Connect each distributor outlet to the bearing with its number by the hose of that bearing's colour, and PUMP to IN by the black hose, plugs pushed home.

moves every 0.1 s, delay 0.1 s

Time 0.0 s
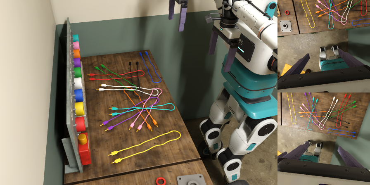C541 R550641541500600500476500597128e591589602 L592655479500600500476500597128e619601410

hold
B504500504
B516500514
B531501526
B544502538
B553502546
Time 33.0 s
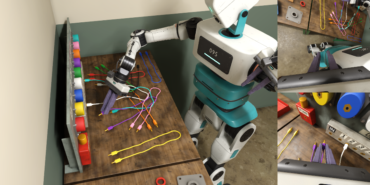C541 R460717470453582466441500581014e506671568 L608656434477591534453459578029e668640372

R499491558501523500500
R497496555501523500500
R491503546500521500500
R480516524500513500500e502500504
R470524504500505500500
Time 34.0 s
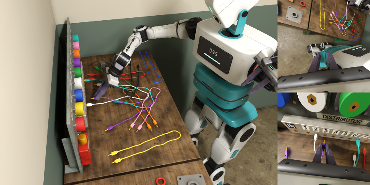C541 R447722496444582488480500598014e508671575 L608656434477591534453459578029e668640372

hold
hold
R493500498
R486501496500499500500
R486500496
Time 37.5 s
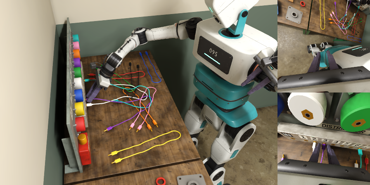C541 R437722494444582488479500598028e506672570 L608656434477591534453459578029e668640372

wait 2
R505491502
R510480505
R514471516500503501500e502486517
R514470530500506500500
R504484546500509499500
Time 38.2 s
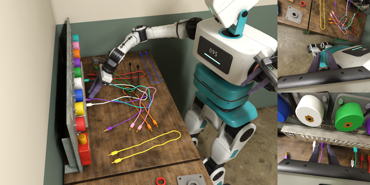C541 R441715497443582489481500598028e507669574 L608656434477591534453459578029e668640372

R492500557500511500500
R487510561500511500500
R486511561500509500500
R486511561500509500500
R487510561500509500500
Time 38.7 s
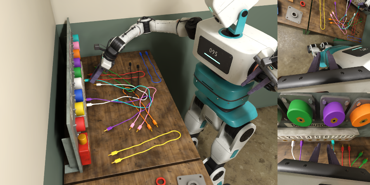C541 R438714526442582499498500600028e515664592 L608656434477591534453459578029e668640372

R487513558500508499500
R488516552501508500500
R493519533501505500500
R497519514500502500500
R499512503
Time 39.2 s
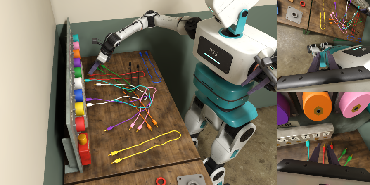C541 R432723554443582507512500599028e524661602 L608656434477591534453459578029e668640372

R500504500
hold
hold
hold
R501506500500497500500
R502513500500494500500
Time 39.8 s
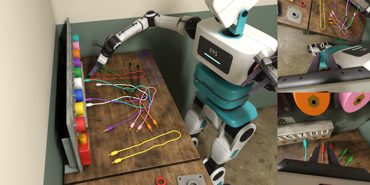C541 R432725555443582507512500599028e524661602 L608656434477591534453459578029e668640372

R502520500500494500500
R501523500500495500500
R501520500500496500500e500501500
R501513500e499498500
R500505501e500500500
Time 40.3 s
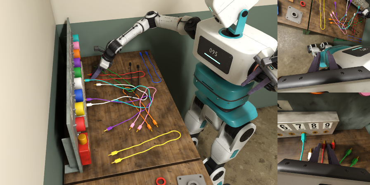C541 R433735555443582502503500600028e525662603 L608656434477591534453459578029e668640372

Re500500500
hold
R500500500500500500472
hold
R500500500
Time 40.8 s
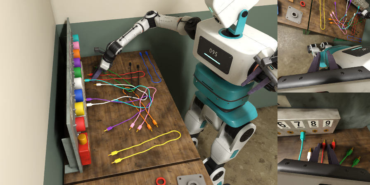C541 R433736555443582501503500600028e525662603 L608656434477591534453459578029e668640372

hold
hold
hold
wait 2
R500489500
R500476500
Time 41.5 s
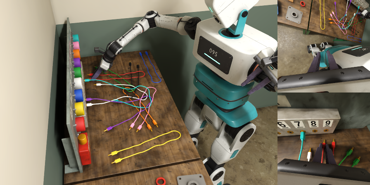C541 R433736555443582501503500600014e525661604 L608656434477591534453459578029e668640372

R500459499
R503451495
R513462480500496499500
R523480462500491499500
R529490451500490499500
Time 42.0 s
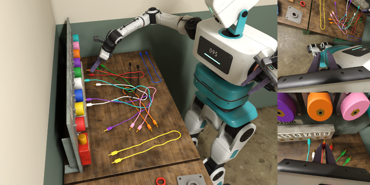C541 R435717551443582500500500600014e526657605 L608656434477591534453459578029e668640372

R531494448500492499500
R532495447500493499500
R530496447500493500500
R524500446500494501500e480512473
R514507449500494501500
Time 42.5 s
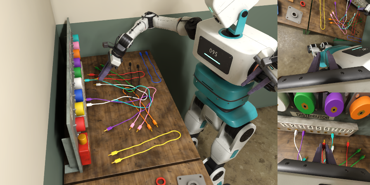C541 R452713523444583492485500599014e519662598 L608656434477591534453459578029e668640372

R494518464
R476526481
R474521492499499500500
R481511496
R490504499
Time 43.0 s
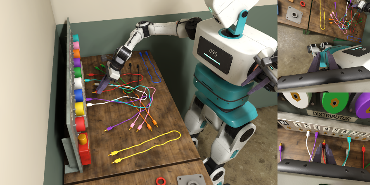C541 R447722507444582489479500598014e512669584 L608656434477591534453459578029e668640372

hold
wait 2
R500500500
hold
hold
R492501498500501500500
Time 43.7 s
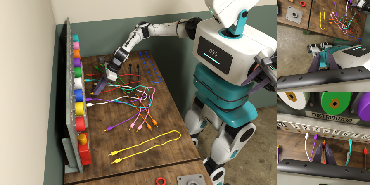C541 R445723506444582488479500598014e512669584 L608656434477591534453459578029e668641372

R486501497
R486501496
R490500498
R492499498
R492499498
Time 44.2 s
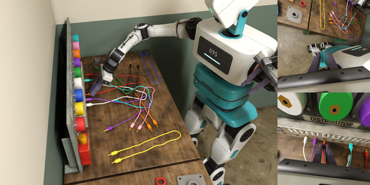C541 R439723505444582489480500598014e510670580 L608656434477591534453459578029e668641372

R492500498
R490500498
hold
R492500499
R494500499
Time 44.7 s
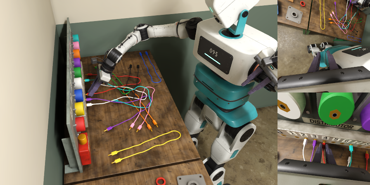C541 R437723504445583489480500598014e509670578 L608656434477591534453459578029e668641372

hold
R493500499
R489499498
R483499497
R478499496
R475498495
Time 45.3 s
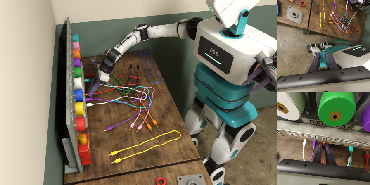C541 R437723504447584490480500598014e509670577 L609656434477591534453459578029e668641372

R474496495
R475496495
hold
hold
hold
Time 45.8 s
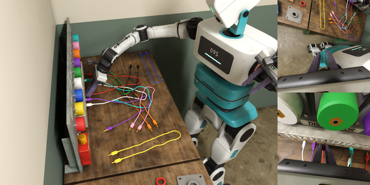C541 R435723504449585490480499598015e508670574 L609656434477591534453459578029e668641372

hold
R488496497
R494497499
R498497499
R501498500499500504510
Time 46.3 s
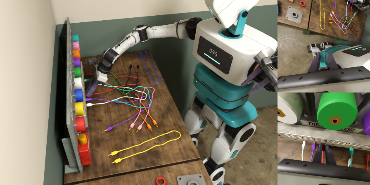C541 R434723504446584489480500598014e508670576 L608656434477591534453459578029e668641372

hold
R501498499499499502500
Re501496504
hold
hold
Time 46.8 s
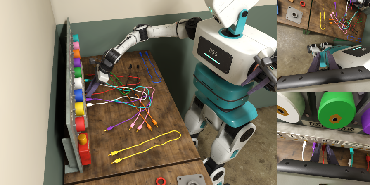C541 R435723504444582488480500598024e509670577 L608656434477591534453459578029e668640372

R500501501
R502500501
R505498501
hold
hold
